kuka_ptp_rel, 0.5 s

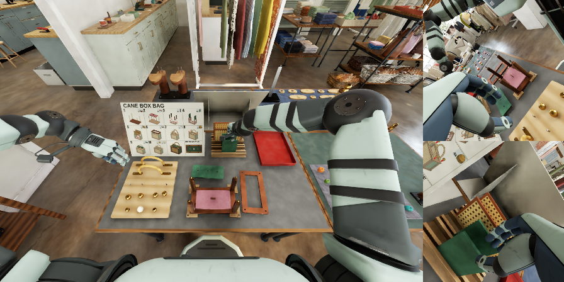R joints 119 14 39 94 32 11 -20, 598 -98 142, 4 -1 -100, 99 15 4, 23, tips 13 22 104, 18 57 105, 3 58 105, -10 58 102. L joints 161 46 -12 102 -6 -71 -116, 387 325 251, -3 -17 -98, 14 97 -17, 30, tips 12 -18 105, 20 -60 105, 5 -61 106, -8 -34 56. Torso joints 742. Base. Head 0 50. Camera 130 2 678, 64 0 -77, 0 -100 0

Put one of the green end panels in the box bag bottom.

R: PTP_REL {A1 -4.39, A2 -1.08, A3 -1.50, A4 -1.88, A5 -2.57, A6 2.86, A7 -0.55}
R: GRIP(17.1)
R: SET_thumb({thumb_x 0.1, thumb_y 0.3, thumb_z -0.4})
R: SET_index({index_x 0.0, index_y -0.3, index_z 0.5})
R: SET_middle({middle_x 0.0, middle_y -0.3, middle_z 0.0})
L: PTP_REL {A1 0.27, A2 -0.02, A3 -0.24, A4 0.21, A5 0.01, A6 0.06, A7 -0.10}
L: GRIP(30.0)
